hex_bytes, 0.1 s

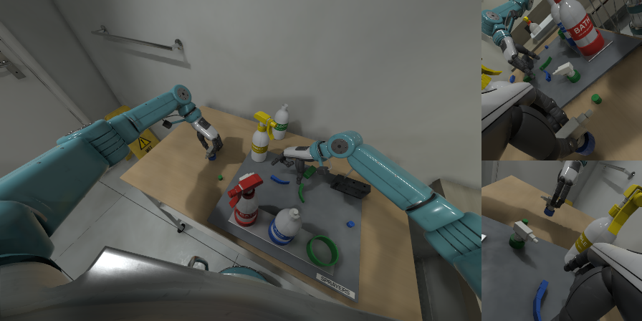R 168 498 340, -15 98 -14, -69 0 72, 71, tips 15 -12 123, 15 105 124, 6 43 74. L -122 489 446, -1 100 -1, -92 0 38, 13, tips 15 -32 124, 21 -60 125, 4 -60 125. Base. Camera 1397, 0 78 62, 100 0 0

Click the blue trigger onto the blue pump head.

7FC8098128118007AC5BC80083B8078007E5805800800800800800800800800800FF0800800800800800800800800800800800800
